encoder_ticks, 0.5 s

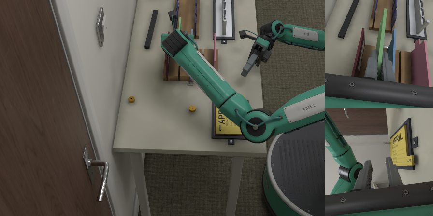R joints -12 7 -15 130 -123 54 32, 440 -14 101, 51 85 -17, 8 -24 -97, 26. L joints 60 10 -49 73 -95 72 -45, 684 -100 175, 0 -78 -62, -100 1 -1, 6. Torso joints 602. Base. Camera 606 1166 1345, 8 -62 -78, -100 -6 -5
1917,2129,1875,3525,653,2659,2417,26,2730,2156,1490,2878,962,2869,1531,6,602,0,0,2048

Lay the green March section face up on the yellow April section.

1925,2206,1882,3523,850,2570,2149,26,2702,2246,1556,2997,1100,2976,1659,0,602,0,0,2048
